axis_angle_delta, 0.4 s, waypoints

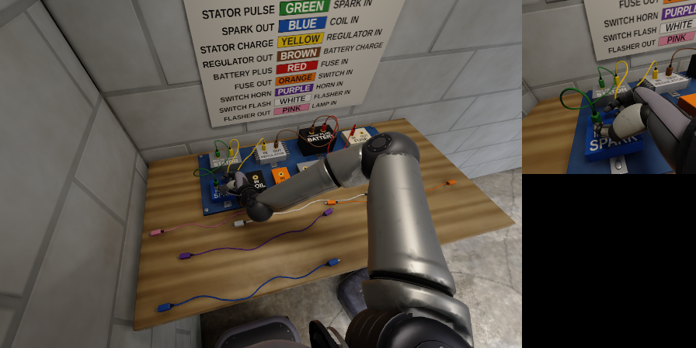R 545 3 66, 43 73 -54, 86 -51 1, 14, tips 13 21 104, 13 58 106, 6 36 62, -8 34 55. Base. Head -14 52. Camera 125 -19 617, 60 -15 -78, -25 -97 0

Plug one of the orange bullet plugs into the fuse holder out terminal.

position: -2.8 -4.7 3.5; rotation: 0.29 0.95 0.12 0.3; gripper: 1.4; thumb: 0.0 0.0 0.0; index: 0.1 0.0 0.0; middle: 0.0 0.1 0.0; ring: 0.0 0.0 -0.1
base: 0.0 0.0 0.0
